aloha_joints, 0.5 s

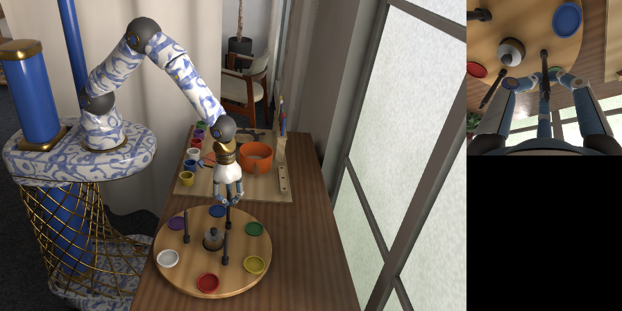R joints 27 38 2 98 0 37 -61, 529 -218 139, 12 -3 -99, 81 58 8, 5, tips 0 -10 146, 12 8 147, -5 3 146. Torso joints 576. Base. Camera 555 -1045 840, -2 84 -54, 100 6 5
[0.478, 0.671, 0.041, 1.708, 0.002, 0.648, -1.062, 0.03, 0.000, -0.010, 0.146, 0.012, 0.008, 0.147, -0.005, 0.003, 0.146, 0.576, 0.000, 0.000, 0.000]

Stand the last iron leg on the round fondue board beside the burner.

[0.478, 0.695, 0.041, 1.709, 0.001, 0.623, -1.063, 0.02, 0.002, 0.006, 0.137, -0.008, -0.008, 0.132, 0.010, -0.004, 0.136, 0.576, 0.000, 0.000, 0.000]
